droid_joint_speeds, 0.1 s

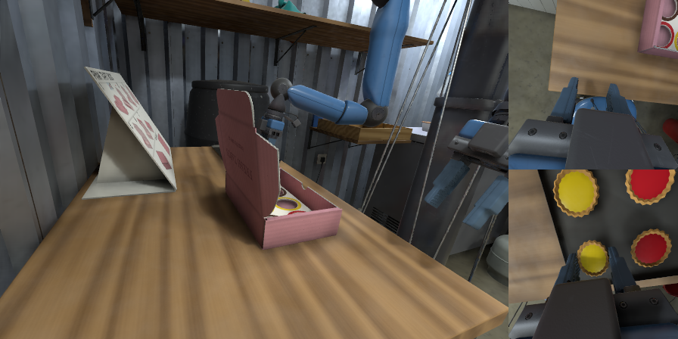R joints 33 -10 116 5 -95 -22, 371 -380 853, 21 -4 -98, -17 -99 0, 46. L joints 2 -14 130 10 -92 -11, 422 190 925, 40 -16 -90, -21 -98 8, 45. Torso joints 718. Base. Camera 834 295 1068, -51 -80 -32, -85 52 7

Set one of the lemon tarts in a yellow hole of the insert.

[-0.21, 0.12, 0.36, -0.04, -0.47, 0.23, 0.52, 0.00, 0.00, 0.00, 0.00, 0.00, 0.00, 0.52, 0.000, 0.000, 0.000, 0.00]
